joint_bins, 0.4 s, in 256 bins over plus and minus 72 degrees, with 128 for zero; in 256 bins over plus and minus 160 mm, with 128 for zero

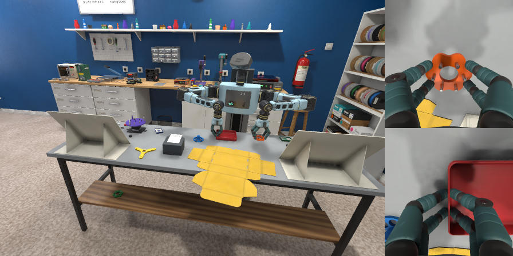R joints 95 43 -100 127 88 -82 -17, 357 -107 20, 1 0 -100, -18 98 0, 0, tips 19 -7 130, 19 7 131, -19 7 131, -19 -7 131. L joints 99 62 -97 129 94 -87 -3, 372 197 59, 0 -1 -100, -35 94 -1, 50, tips 19 33 130, 19 -33 131, -19 -33 131, -19 34 131. Torso joints 541. Base. Camera 1596 109 637, -86 -28 -42, -32 95 2

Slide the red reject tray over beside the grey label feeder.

128 153 126 140 125 126 115 0 128 128 128 128 128 128 128 128 128 128 128 128 126 145 130 116 126 125 99 80 128 128 128 128 128 128 128 128 128 128 128 128 128 128 128 128
